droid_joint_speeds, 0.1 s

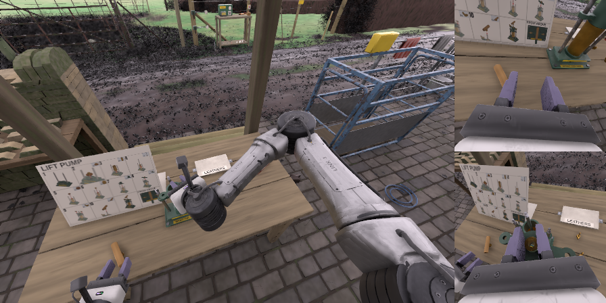R joints 88 38 -100 131 20 -90 -82, 513 -113 1084, 88 1 -47, 2 -100 0, 22. L joints 59 53 -102 112 -31 -31 -79, 513 164 883, 76 -53 -37, -57 -82 0, 43. Torso joints 373. Base. Camera 219 -53 1521, 50 -45 -74, -66 -75 0

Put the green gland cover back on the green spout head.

[0.10, 0.00, -0.01, -0.18, 0.06, 0.30, -0.08, 1.00, 0.03, 0.01, -0.01, 0.02, 0.03, 0.00, -0.02, 0.54, -0.010, 0.000, 0.000, 0.00]
